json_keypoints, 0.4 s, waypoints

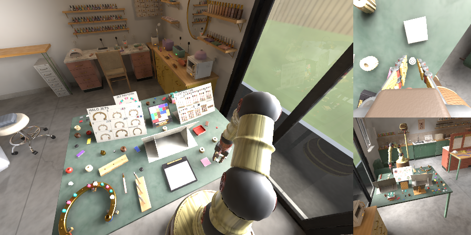R 337 -311 36, 0 0 -100, -90 -44 0, 32. Base. Camera 50 154 950, 64 -28 -72, -41 -91 0
{"arm": {"points": [336.8, -310.9, 155.9, 360.1, -299.7, 35.9, 313.8, -322.6, 35.9]}, "base": [0.0, 0.0, 0.000]}

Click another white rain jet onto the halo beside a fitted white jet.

{"arm": {"points": [336.0, -310.5, 146.3, 359.6, -299.6, 26.4, 313.4, -322.5, 26.3]}, "base": [0.1, 0.0, 0.000]}
